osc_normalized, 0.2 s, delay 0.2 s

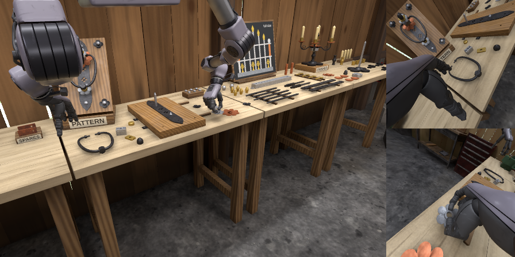R 183 -452 861, -23 -10 -97, -30 95 -2, 7, tips 14 29 109, 22 60 110, 5 44 65, -12 41 57, -27 38 53. L 160 220 974, 0 0 -100, -88 48 0, 96, tips 15 12 123, 26 -105 124, 5 -106 125, -16 -106 122, -40 -102 103. Base. Camera -742 254 1323, 77 -47 -43, -53 -85 -3

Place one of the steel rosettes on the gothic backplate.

[0.038, 0.074, 0.048, 0.000, 0.000, -0.150, 1.00, 0.000, 0.000, 0.000, 0.000, 0.000, 0.000, 0.000, 0.000, 0.000, 0.000, 0.000, 0.000, 0.000, 0.000, 0.000, 0.000, 0.000, 0.000, 0.000, 0.000, 0.000, -1.00, 0.000, 0.000, 0.000, 0.000, 0.000, 0.000, 0.000, 0.000, 0.000, 0.000, 0.000, 0.000, 0.000, 0.000, 0.000, 0.000, 0.000, 0.000]
